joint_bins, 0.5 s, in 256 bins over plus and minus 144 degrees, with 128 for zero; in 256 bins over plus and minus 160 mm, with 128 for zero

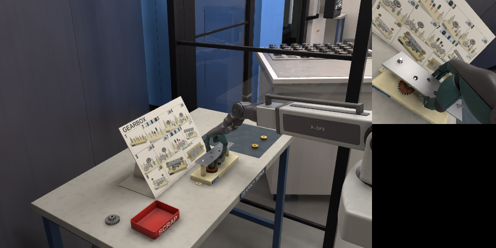R joints 17 82 74 14 -47 -24, 686 -138 89, 0 0 -100, 100 1 0, 51, tips 15 15 122, 24 81 123, 7 81 122, -8 28 65, -17 30 57. Torso joints 711. Base. Camera 22 999 778, 53 -75 -39, -82 -57 -3

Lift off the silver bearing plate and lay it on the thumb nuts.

131 133 128 129 122 127 98 128 128 128 128 128 128 128 128 128 128 128 128 128 128 128 128 128 128 128
